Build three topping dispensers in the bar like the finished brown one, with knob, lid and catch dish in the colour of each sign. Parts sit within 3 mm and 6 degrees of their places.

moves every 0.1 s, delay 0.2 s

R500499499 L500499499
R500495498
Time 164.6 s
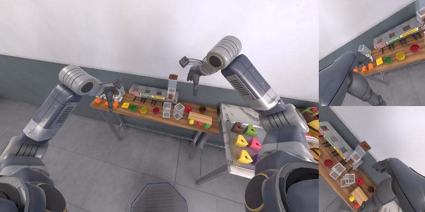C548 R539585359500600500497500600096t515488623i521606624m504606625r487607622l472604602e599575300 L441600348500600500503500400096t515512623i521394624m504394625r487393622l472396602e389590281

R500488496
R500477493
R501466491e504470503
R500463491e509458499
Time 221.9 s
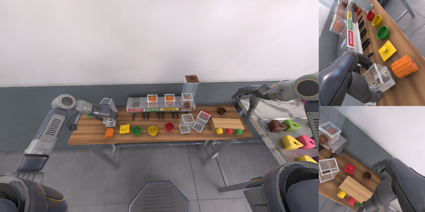C548 R591592332500600500497500600096t515488623i521606624m504606625r487607622l472604602e619587249 L423637347495597526401500484058t515490625i523418625m506418626r490460566l478461560e389605260

L499501499t500501500i500505500m500505500
L499501499t500496500i500501500m500502500
Lt501487499i500504500m500504499r500499498l501500498
L500498499t501478497i499507499m500507498r500500497
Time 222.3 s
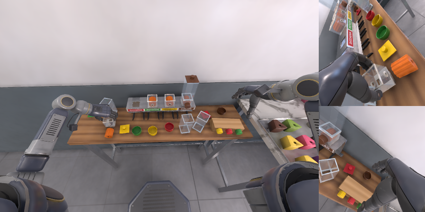C548 R591592332500600500497500600096t515488623i521606624m504606625r487607622l472604602e619587249 L423637347495597526401500484054t515490625i524422625m506422626r490460566l478461560e389606259

L501490499t502478497i499509499m500509498r500500497l501500497
L503479500499501500500t501478497i499511498m500512497r500500497
L511468503498502501500i499512498r500500497l501500497e491481517
L520460506498502502500r500500497
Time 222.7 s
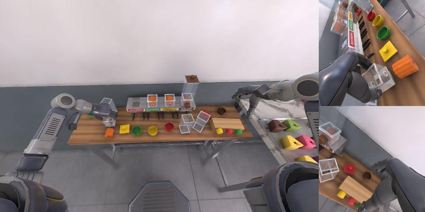C548 R591592332500600500497500600096t515488623i521606624m504606625r487607622l472604602e619587249 L423633346495597525401500484051t515487624i523421625m506421626r490460562l479461557e388604261

L525457508497503503500r500500497l500500498
L527457509497503502500r500499497l500500498
L528459512497503502500
L530461514497503502500l500499498e506466539
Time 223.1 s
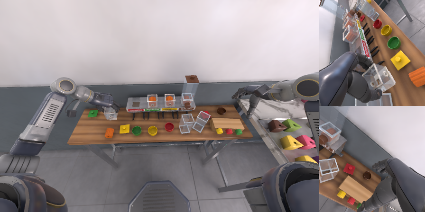C548 R591592332500600500497500600096t515488623i521606624m504606625r487607622l472604602e619587249 L433615350493597521401495488051t515488624i523422625m506422625r491460559l479461554e386593274

L534466516497503503500r499499498
L538472516497503503500
L542482517497503502500
L543492517497503502500r500498499l500499499
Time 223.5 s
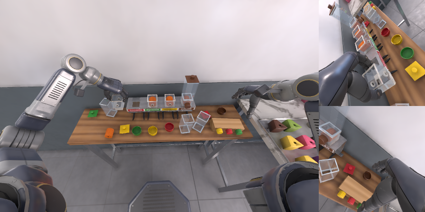C548 R591592332500600500497500600096t515488623i521606624m504606625r487607622l472604602e619587248 L448601357490598517401491493051t515488624i523422625m506422625r490459557l479460552e391579291

L536500513497503502500e525486526
L526504509498502502500
L514510504499501501500
L504514500
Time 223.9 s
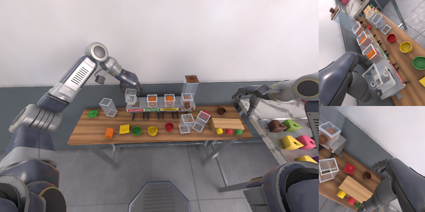C548 R591593332500600500497500600096t515488623i521606624m504606625r487607622l472604602e619587248 L464600362487598512401487498051t515488624i523422625m506422625r490457556l478459551e402573302

L499510499500501500500
L499503499
hold
hold
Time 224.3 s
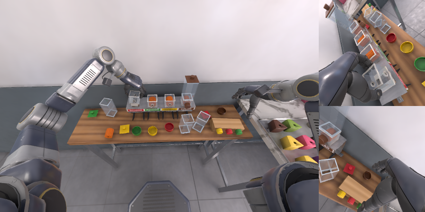C548 R591592332500600500497500600096t515488623i521606624m504606625r487607622l472604602e619587248 L465604363486598512401486499051t515488624i523422625m506422625r490457556l478459551e403575303

L500501500
L501503501501499500500
L504505503
L505505504
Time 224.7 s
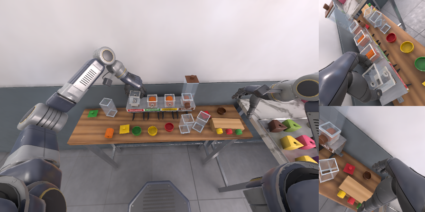C548 R591592332500600500497500600096t515488623i521606624m504606625r487607622l472604602e619587248 L466605364486598512401486498051t515488624i523422625m506422625r490457556l478459551e404576303

L503505503501500499500
L500505499502500497500
L497507494505501495500
L494508491508501493500t502477497i500509499m500510498l500499500
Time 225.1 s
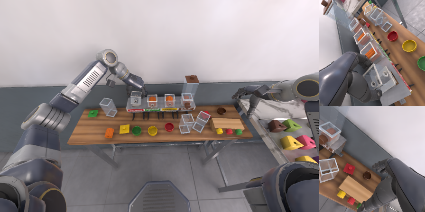C548 R591592332500600500497500600096t515488623i521606624m504606625r487607622l472604602e619587248 L467607365487598513401487498051t515488625i523423625m506423625r490457556l478459551e404577303

L493508491509500491500
L493508492507500492500
L496505495504500495500
hold
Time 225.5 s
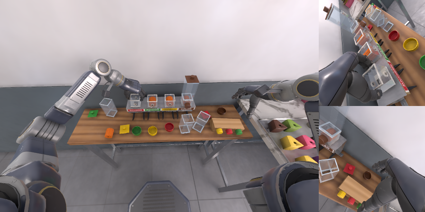C548 R591592332500600500497500600096t515488623i521606624m504606625r487607622l472604602e619587248 L465611362498597524400499497051t515488625i524422625m507422626r490457556l478458551e398587294

hold
hold
Lt501489499i499505500m500505499
L499500498t499500500i500500501m500501500
L499501498t500502500i500499500m500499500
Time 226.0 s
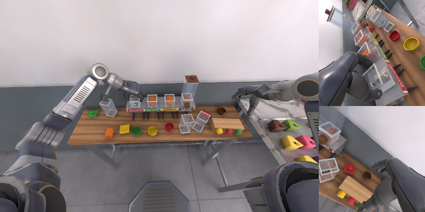C548 R591592332500600500497500600096t515488623i521606624m504606625r487607622l472604602e619587248 L464611362500597526400500498051t515488625i524422625m507422626r490457556l478458551e398588293

L499501499t500503500i500498500m500497500
Lt500503500i500496499m500496500
L500497499t500506500i500492500m500491500r500501502l500501501
L500488499t500504500r500504504l501502505
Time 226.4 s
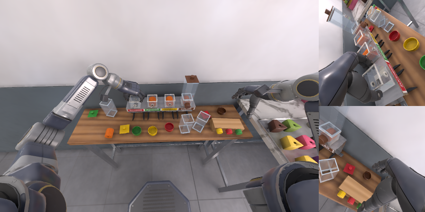C548 R591592332500600500497500600096t515488623i521606624m504606625r487607622l472604602e619587248 L464612362500597526400500497056t515491625i524420626m507419626r490457556l478458551e398589293

L499479498500499500500t500497500i499500500m500500499r500501505l500501503e497487505
L496476495499493499500r500501503l501501505e493487501
L492479492499487498500r500499504l501501504
L486486486498484498500i500501500
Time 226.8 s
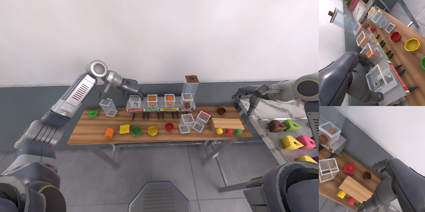C548 R591592332500600500497500600096t515488623i521606624m504606625r487607622l472604602e619587248 L464606362499597525400500496063t515493625i524415626m507414625r490459560l478460555e396584293

L480494481498482498500r500499503
L478498479498481497500r500500502l500500501
L478500479498481497500l500500501
L479502481497482498500r500501501
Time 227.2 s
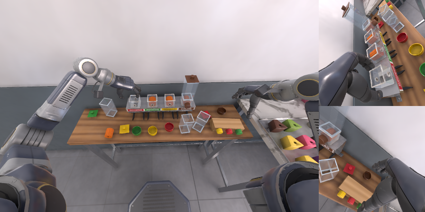C548 R591592332500600500497500600096t515488623i521606624m504606625r487607622l472604602e619587248 L457601355496597522405503470059t515490625i523416626m507416625r490459564l479461559e390587285

L480505482497482498500r500501501e489507475
L481509483497481497500
L481512483498481497500
L482515484498482498500
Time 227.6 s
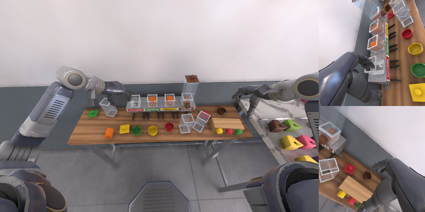C548 R591592332500600500497500600096t515488623i521606624m504606625r487607622l472604602e619587248 L448603347495598517417505445059t515490625i523416626m507416625r490460566l479461559e385592273

L482517485497482498500
L483519486497481498500
L483519486497481498500
L484519487498482498500e504515475
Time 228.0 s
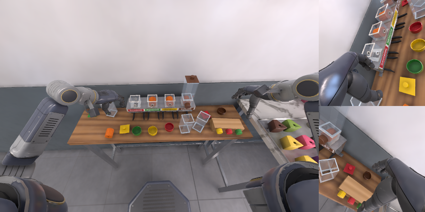C548 R591593332500600500497500600096t515488623i521606624m504606625r487607622l472604602e619587249 L440610341494599512436505423059t515490625i523417626m507416625r490460566l479461559e385600261

L484520488498482498500
L484521488498481497500
L485521488497481497500
L485520487497482498500
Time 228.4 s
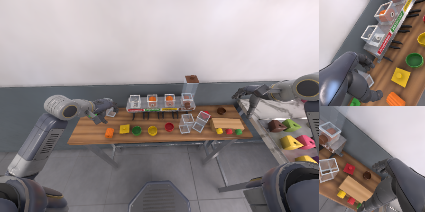C548 R591592332500600500497500600096t515488623i521606624m504606625r487607622l472604602e619587249 L433619336496600507461504408059t515490625i523417626m507416625r490460566l479461559e388607250

L484520487497482498500
L486521489498483498500
L490522492498484498500e515513485
L495520495498489499500
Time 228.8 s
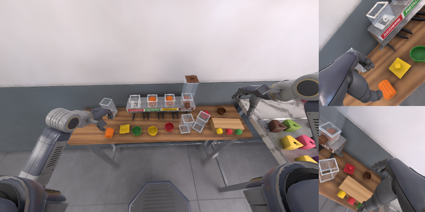C548 R591592332500600500497500600096t515488623i521606624m504606625r487607622l472604602e619587249 L426628330499600502488502401059t515490625i523417626m507416625r490460566l479461559e396615240

L498516498499494500500
L499508499
L500502499
hold
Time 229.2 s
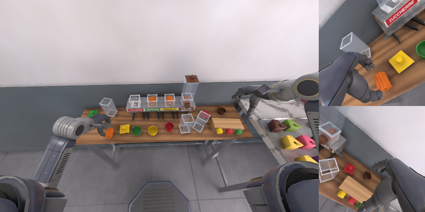C548 R591592332500600500497500600096t515488623i521606624m504606625r487607622l472604602e619587249 L425636329500600500503500400059t515490625i523417626m507416625r490460566l479461559e400618237

hold
L499504499
L499509499
L499512499
L499511500
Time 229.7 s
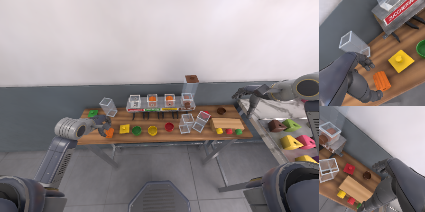C548 R591592332500600500497500600096t515488623i521606624m504606625r487607622l472604602e619587249 L425637329500600500502500400059t515490625i523417626m507416625r490460566l479461559e401619236

L499509499
L499505499
L500502499
hold
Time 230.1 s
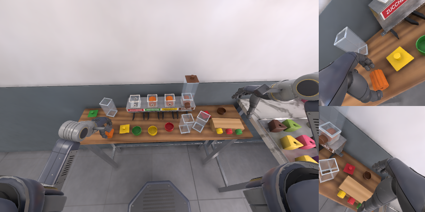C548 R591592332500600500497500600096t515488623i521606624m504606625r487607622l472604602e619587249 L424642329500600500502500400059t515490625i523417626m507416625r490460566l479461559e402620234

hold
L499501499t500497500i500504500m500504500
Lt500496500m500505500
L500501499t500496500i500505500m500505500
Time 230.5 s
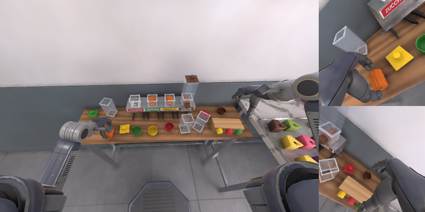C548 R591592332500600500497500600096t515488623i521606624m504606625r487607622l472604602e619587249 L424642329500600500502500400057t515490625i523417626m507417625r490460566l479461559e403620234

L500501499t500496500i500505500m500505500
Lt500496500i500505500m500505500
L500501499t500496500i500505500m500505500
L500501499t500496500i500506500m500505500
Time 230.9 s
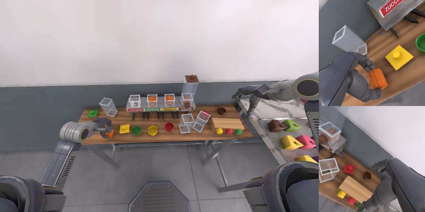C548 R591592332500600500497500600096t515488623i521606624m504606625r487607622l472604602e619587249 L424643329500600500502500400046t515485625i523424626m507424625r490460566l479461559e403620233

L500501499t500499500i500501500m499500500
Lt500491498i500504499m500503499r500500499l500500499
L500499499t501483497i499507498m500506498r500500497l501500497
L500490500t502479496i499510498m500509498
L502479502501500500500r500500497l501499497
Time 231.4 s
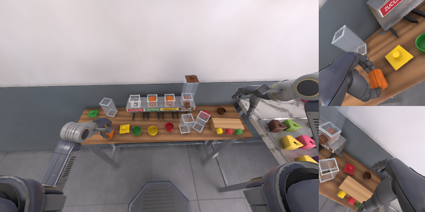C548 R591592332500600500497500600096t515488623i521606624m504606625r487607622l472604602e619587249 L424643329500600500502500400042t515483624i524426625m507426625r490460564l479461558e403620233

L508470508502500500500t502479496i499511498m499510497r500500497
L516463515503500500500l500500498
L521460519503500500500r500500497l500500498e482484545
L523460520503500500500e483479549
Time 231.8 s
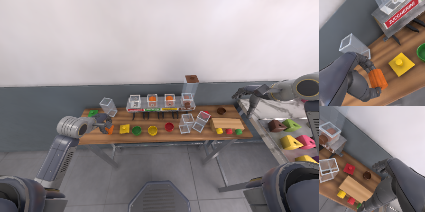C548 R591592332500600500497500600096t515488623i521606624m504606625r487607622l472604602e619587249 L428631333500600502502502400041t515482624i523427625m506426625r490460561l479460555e399618244

L523461521504500500500r500499497l500499498e488478551
L524462522504500500500e493476551
L524461522504500500500e497473550
L524462522503500500500r499499499l500499498
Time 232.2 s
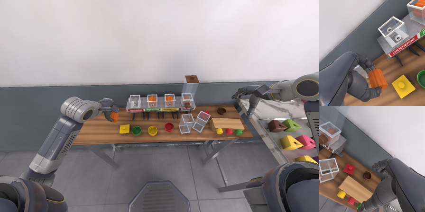C548 R591592332500600500497500600096t515488623i521606624m504606625r487607622l472604602e619587249 L439614342500600507502507400041t515482624i523427625m506427625r491459558l479459553e393608266

L526465522503500500500
L529468522504500500500
L531472522504500500500t501479496r500499499
L532477521504500500500e518477534
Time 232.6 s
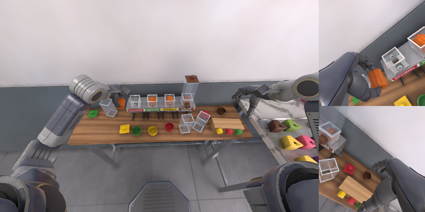C548 R591592332500600500497500600096t515488623i521606624m504606625r487607622l472604602e619587249 L450599353499599512502512401041t515482624i523427625m506427625r490458557l478458551e397596286

L528486517503500500500e516484525
L521496512503500500500e513493515
L511507506
L503512501
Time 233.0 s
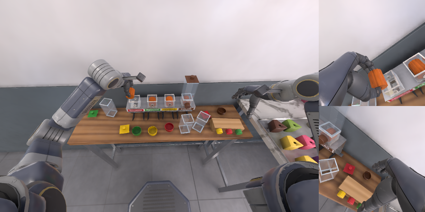C548 R591593332500600500497500600096t515488623i521606624m504606625r487607622l472604602e619587248 L463592361499599516503516401041t515482624i523427625m506427625r490458556l478458551e404589297

L499509499
hold
hold
hold
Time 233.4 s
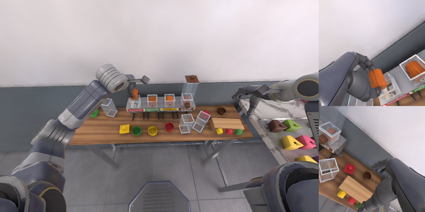C548 R591592332500600500497500600096t515488623i521606624m504606625r487607622l472604602e619587248 L464596361499599517503517401041t515482624i523427625m506427625r490458556l478458551e404591297

L499504499
L499508498499500500500
L499508497
L499507497
L499506498498500499500
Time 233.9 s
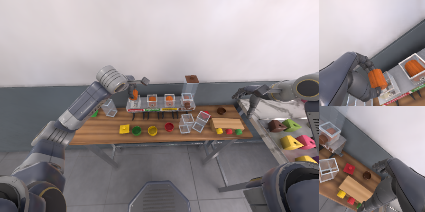C548 R591592332500600500497500600096t515488623i521606624m504606625r487607622l472604602e619587248 L464598361499599516502516401041t515482624i523427625m506427625r490458556l478458551e404593296

L499506500496500499500
L499507502493500500500
L499508504490500500500
L499508504490500500500
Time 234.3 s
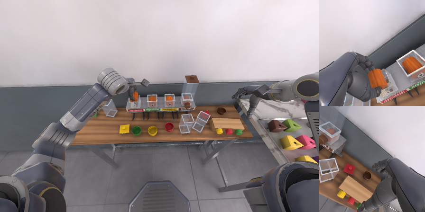C548 R591592332500600500497500600096t515488623i521606624m504606625r487607622l472604602e619587249 L464602361500599512503512401041t515482624i523427625m506427625r490458556l478458551e405593296

L499507503493500500500
L500504501496500499500
hold
L499499498
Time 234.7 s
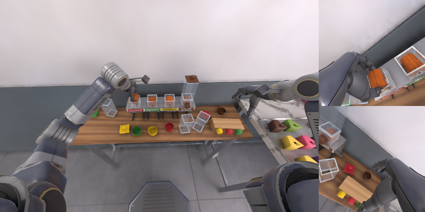C548 R591592332500600500497500600096t515488623i521606624m504606625r487607622l472604602e619587248 L464605362500600499503499400041t515482624i523427625m506427625r490458556l478458551e407592298

hold
hold
hold
L499500499
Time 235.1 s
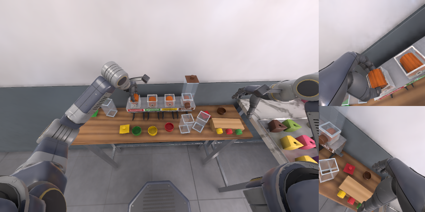C548 R591592332500600500497500600096t515488623i521606624m504606625r487607622l472604602e619587248 L464605362500600498503498400041t515482624i523427625m506427625r490458556l478458551e407592298

L498500499
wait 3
L500500499t500489498i499506499m500505499
L500501499t499500500i500501500m500501500
Lt500501500i500498500m500499500
L499501499t500502500i500497500m500497500
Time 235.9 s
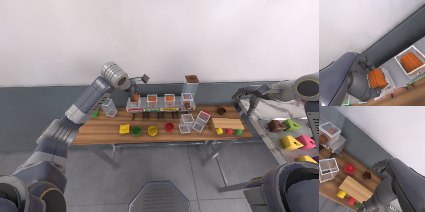C548 R591592332500600500497500600096t515488623i521606624m504606625r487607622l472604602e619587248 L463605362500600498503498400041t515483624i523426625m506426625r490458556l478458551e407592298

L499500499t501503500i500496500m500495500
L499498499t500505500i500494500m500493500r500501502l500501501
L499489499t500503500m500493501r500503503l501502505e499491505
L499481497t500501500m500497500r500501506l500501504e499486507
